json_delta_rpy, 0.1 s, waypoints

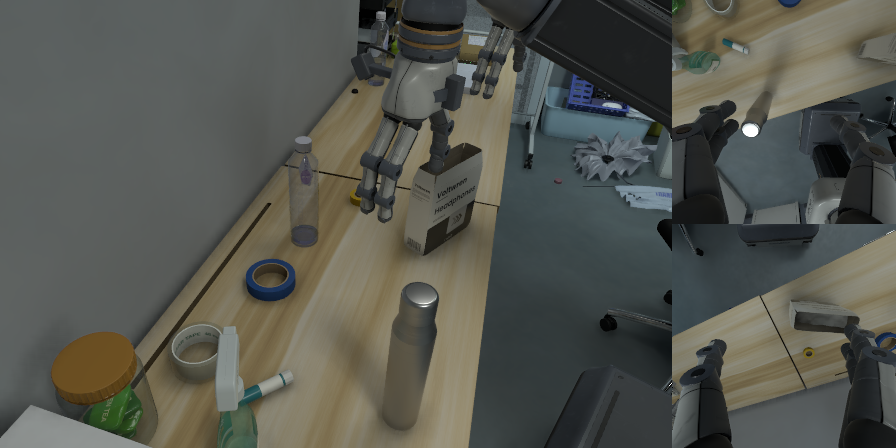R 588 18 304, 0 0 -100, 0 100 0, 126, tips 0 -75 146, 12 74 147, -12 74 147. L 519 428 314, 2 0 -100, -2 -100 0, 105, tips 0 62 146, 12 -60 147, -12 -60 147. Camera 277 878 628, 48 -64 -60, -78 -62 3

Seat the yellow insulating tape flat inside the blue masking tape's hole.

{"right": {"position": {"x": 0.1, "y": 0.0, "z": 0.2}, "rotation": {"roll": 0.1, "pitch": 0.0, "yaw": 0.0}}, "left": {"position": {"x": 58.5, "y": -65.3, "z": -30.7}, "rotation": {"roll": -1.2, "pitch": -4.7, "yaw": -3.1}, "grip": 0.62, "thumb": {"thumb_x": 0.0, "thumb_y": -10.2, "thumb_z": 0.1}, "index": {"index_x": 0.0, "index_y": 18.2, "index_z": 0.0}, "middle": {"middle_x": 0.0, "middle_y": 18.2, "middle_z": 0.0}}}
